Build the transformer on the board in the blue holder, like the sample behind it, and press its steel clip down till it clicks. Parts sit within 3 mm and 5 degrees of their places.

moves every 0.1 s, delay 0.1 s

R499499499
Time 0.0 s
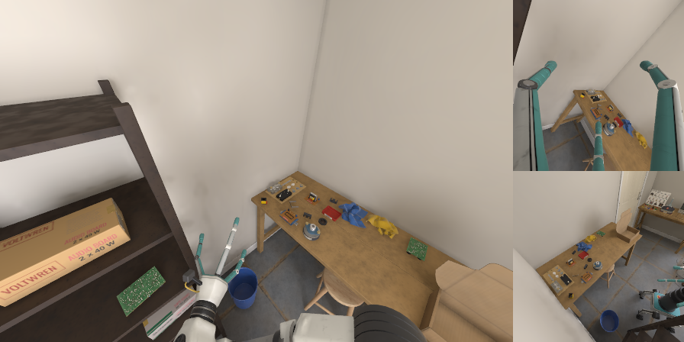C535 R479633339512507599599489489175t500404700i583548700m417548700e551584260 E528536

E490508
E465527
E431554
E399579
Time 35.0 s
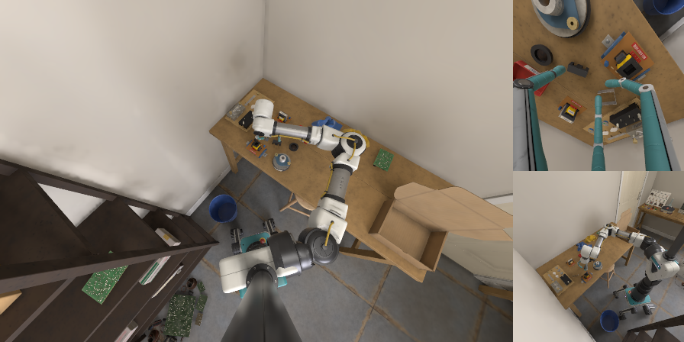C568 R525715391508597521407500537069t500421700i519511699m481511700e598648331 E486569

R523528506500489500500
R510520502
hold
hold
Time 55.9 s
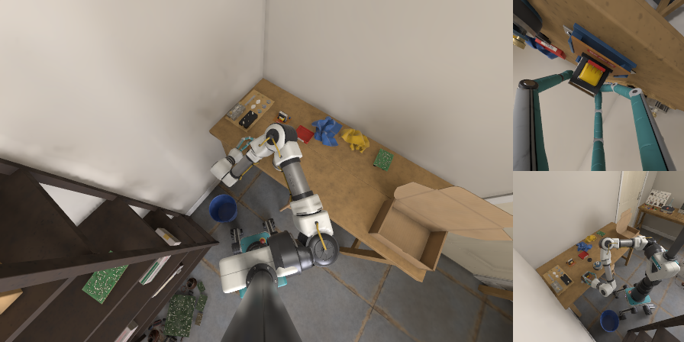C568 R500722386555532577419500558038t500439700i503505700m491505700e526635336 E486569

R497503496504500497500
hold
hold
hold
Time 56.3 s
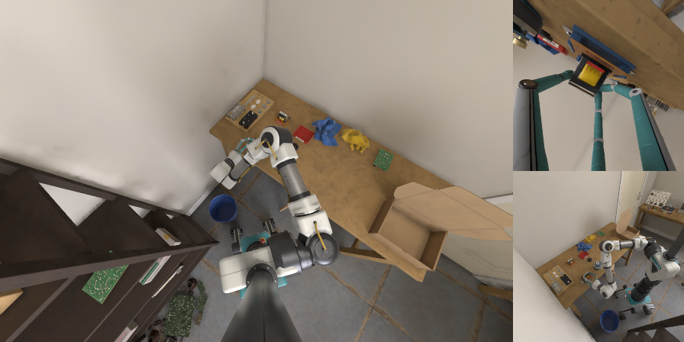C568 R500722385556527578419501558038t500439700i503505700m492505700e524637336 E486569

R500498498499500502500
R500494499497500504500
R501492499493500507500
R501492500490500509500
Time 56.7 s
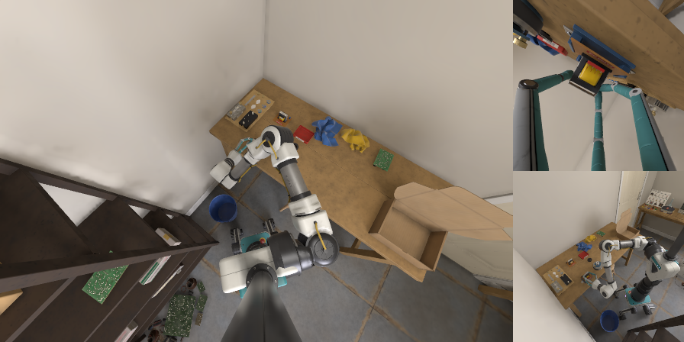C568 R500721385555532577419501558038t500439700i504505700m492505700e526635336 E486569

R501494501489500509500
R501497501490500507500
R501499501
R501500500497500502500
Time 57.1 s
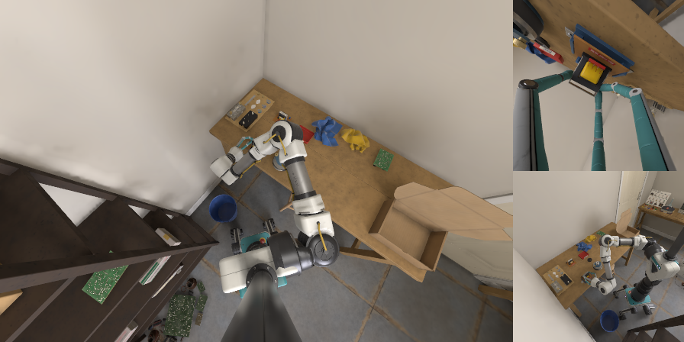C568 R500721385552544573419500558038t500439700i504505700m492505700e532631337 E486569

R501500501e502498500
R503500502
R503500504501500499500
R503500504502500498500
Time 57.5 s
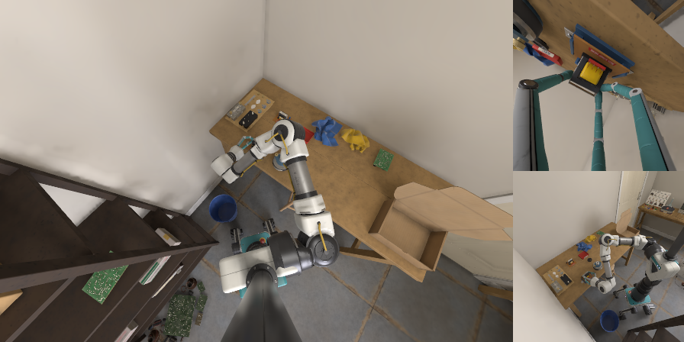C568 R501722386552545573419500558038t500439700i504505700m492505700e534630337 E486569

R501501501505500496500
R498502497509500494500
R496504494511500492500
R494504493511500491500
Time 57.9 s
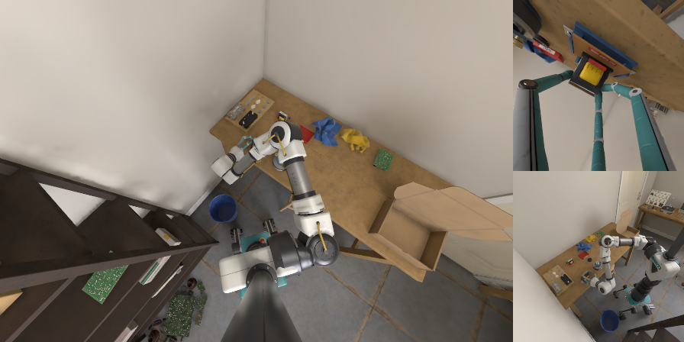C568 R501722386554537575419500558038t500439700i504505700m492505700e529633337 E486569

R495504493508500493500
R496503494505500496500
hold
hold
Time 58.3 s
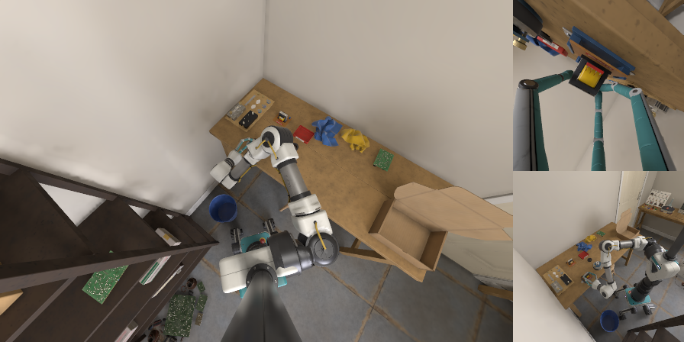C568 R500723385556528578419501559038t500439700i504505700m492505700e524637335 E486569

hold
Rt500488501i502497499m503498500
Rt500486500i503496498m505496500
Rt500483498i504494497m506495499
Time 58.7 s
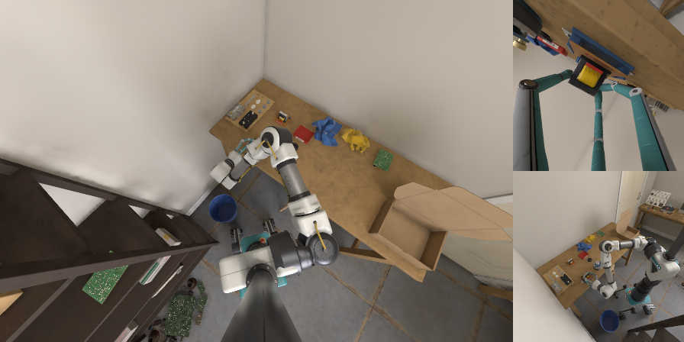C568 R500723385556528578419501558043t500431701i505505700m493504700e524637335 E486569

Rt500485498i504493497m507495498
Rt500491500i503493498m507494496
Rt500498501i501492500
Ri498492502m504494496
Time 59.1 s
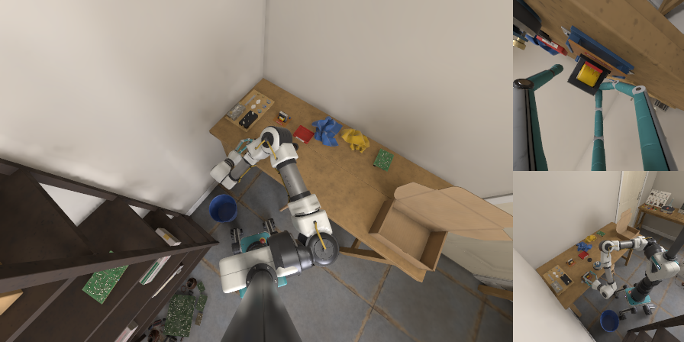C568 R500722385556528578419501558052t500416700i508503698m496503700e524637335 E486569

hold
hold
hold
R498495501497500502500
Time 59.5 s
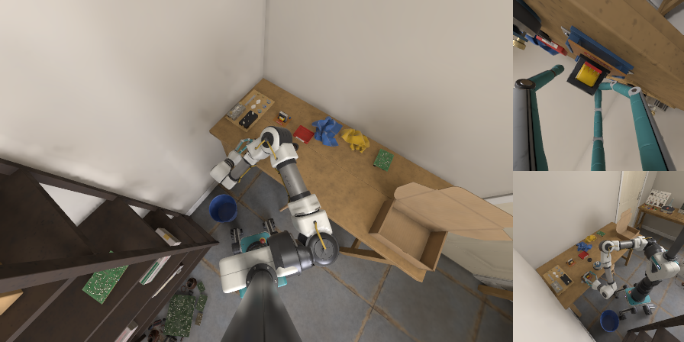C568 R500722385556528578419500558049t500418700i506502701m495502699e524637335 E486569

R495490504493500505500
R495485506488501509500
R496482506484501512500i498505498m498503502e533473504
R497480505481501515500i495510497e541471504
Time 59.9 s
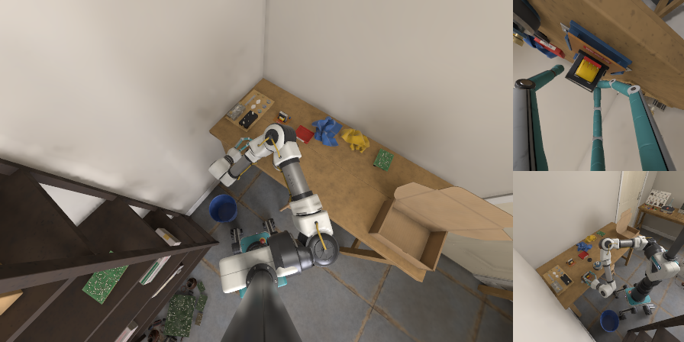C568 R498721386555537575419500559049t500418700i508498701m498498697e527634336 E486569

R499480504480501515500t500499500i497506498e544473503
R501480502480501516500t500498499i499500500e547476502
R504481501480500515500t500498499i501497501m500501500
R506482500480500516500
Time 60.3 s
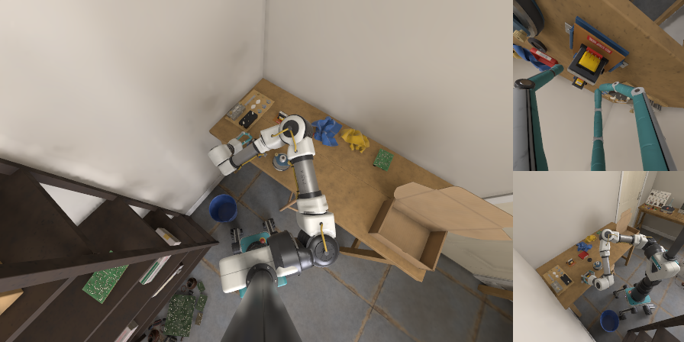C568 R498716387546564562420500560052t500416700i506505699m494502700e544624337 E486569

R509485499480500515500t500499500
R512487497480501515500t500499500
R515489495480501515500
R517491493480501515500
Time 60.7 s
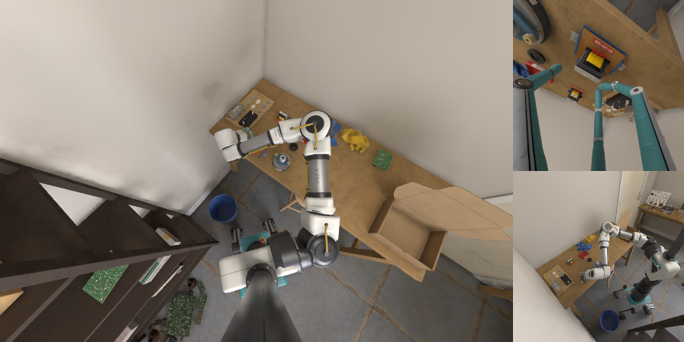C568 R500713386533583545420500560053t500415700i506504700m494503700e561621337 E486569

R518494493480501516500
R517496494480501515500
R515498496480501515500
R511500498480500515500
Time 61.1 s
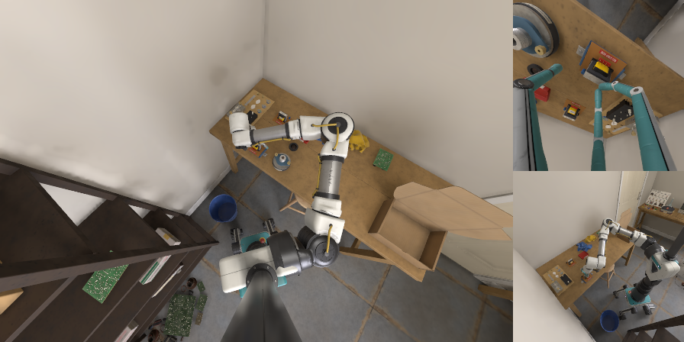C568 R505713382518595525421500561053t500415700i506504700m494503700e576623335 E486569

R508501500480500515500
R506503502482501513500e520514498
R504505503486501511500e511512500
R502507501491501507500
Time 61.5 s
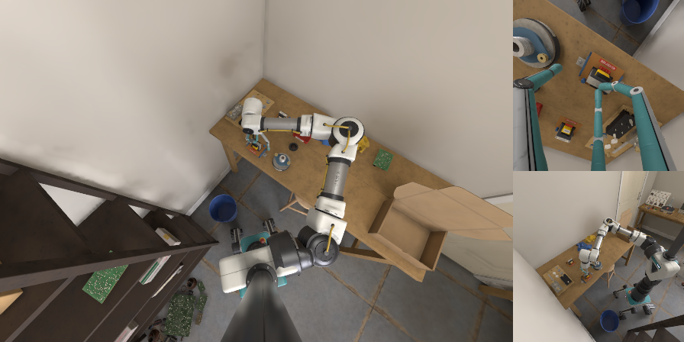C568 R506714381505600506421500561053t500415700i506504700m494503700e582626334 E486569

R500508500
R499508499
R499509498i499499500
R500512498m501501500
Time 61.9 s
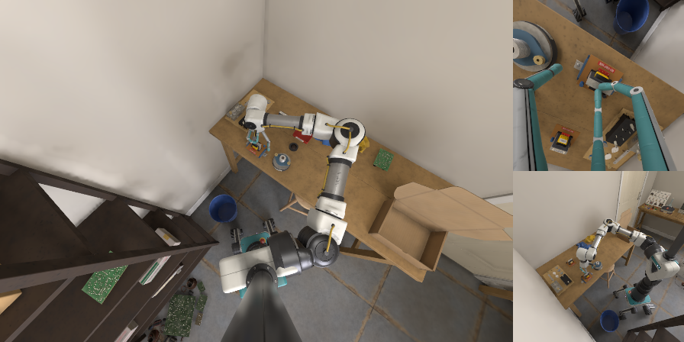C568 R506716382500600501422499562052t500415700i506503699m494502699e584628334 E486569

R500515498i499500501m502502501
R500516498i499501501m503504501
R501517498i499503502m504506502
R501518498i499504503m505508503
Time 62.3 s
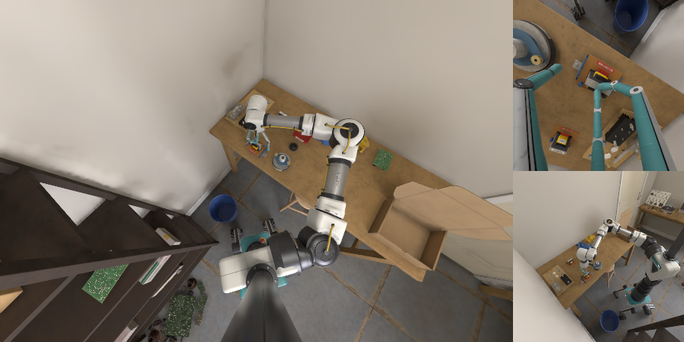C568 R505716383499600502422498562052t500415700i506502698m493501698e584629336 E486569

Ri498505504m507509503
hold
hold
hold
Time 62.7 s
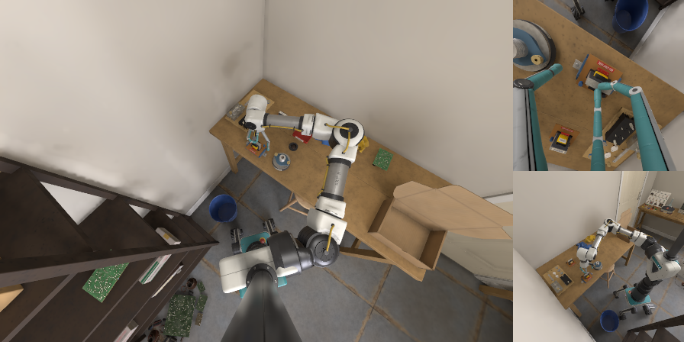C568 R505716384499600502422498562052t500415700i506502700m494501700e584629336 E486569

R501511498
R501504498
R499497499
R496491501
R487489508i498503501m497498497
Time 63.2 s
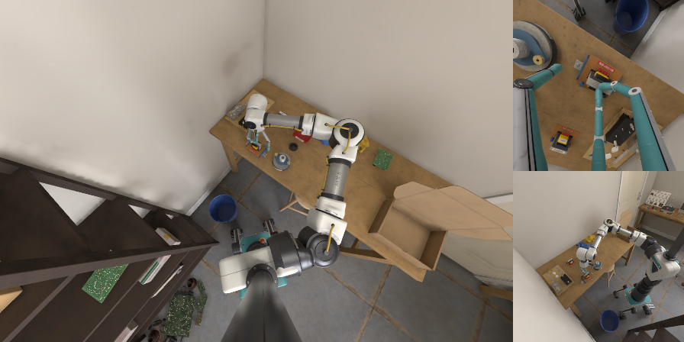C568 R506715383499600501422499562052t500415700i506503701m496505701e584629335 E486569

R478489514m495494497
R474495516i498500499m498494498e469499508
R476504515
R486514509
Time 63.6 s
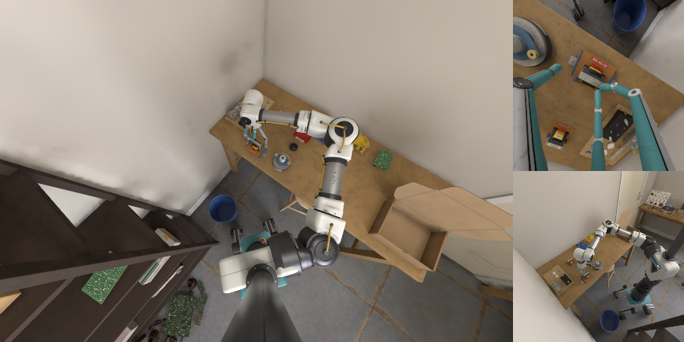C568 R500713386500600500422500562054t500415700i504506702m493503699e575628336 E486569

R495519502
R502518497
R505513495
R504508495
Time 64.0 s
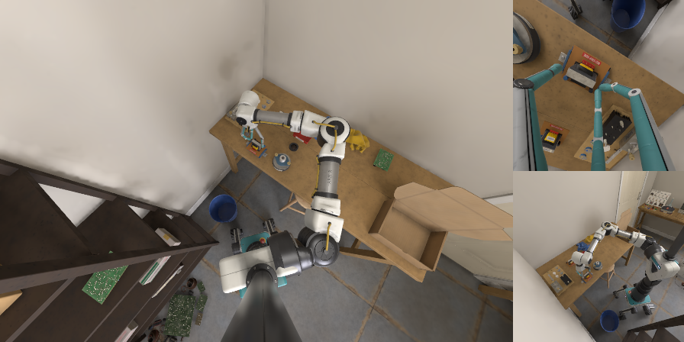C568 R498719388500600500422500562053t500415700i505506702m494503700e575631337 E486569

hold
hold
hold
hold
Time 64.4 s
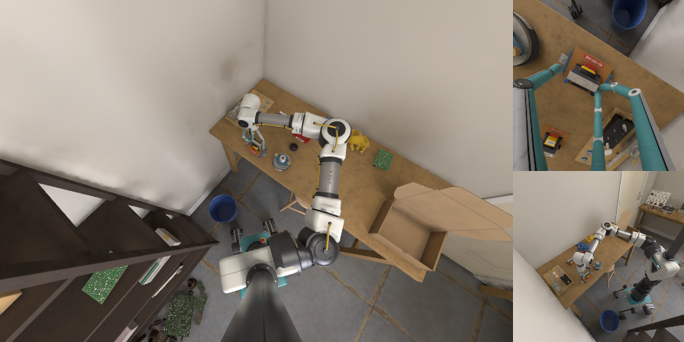C568 R499720387500600500422500562053t500415700i505506702m494503700e575631337 E486569

Rt500515502i501497498
Rt500519503
Rt500518502
Rt500513500i500500499
Rt500511499
